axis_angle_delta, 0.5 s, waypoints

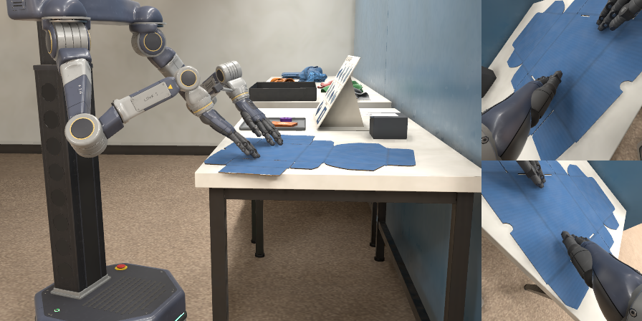R 482 -101 785, -13 -7 -99, 88 45 -15, 30, tips 55 104 74, 27 143 98, 4 155 100, -17 145 97, -40 121 88. L 477 149 785, -15 2 -99, -97 17 15, 29, tips 56 -104 74, 26 -140 101, 4 -156 100, -18 -145 97, -40 -123 85. Base. Camera 1085 -1424 1090, -37 91 -21, 93 37 -1

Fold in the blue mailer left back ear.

right position: -7.3 -3.4 -0.2; rotation: -0.39 0.91 0.18 1.5; gripper: 2.8; thumb: 0.0 0.0 0.0; index: 0.0 0.2 -0.2; middle: 0.0 -0.6 0.6; ring: 0.0 0.0 0.0; little: 0.0 0.1 -0.2
left position: -8.0 -3.0 -0.2; rotation: 0.05 0.34 0.94 3.8; gripper: 2.6; thumb: 0.0 0.0 0.1; index: 0.0 -0.4 -0.5; middle: 0.1 0.8 0.9; ring: 0.0 0.0 0.0; little: 0.0 0.0 0.0
base: 0.0 0.0 0.0
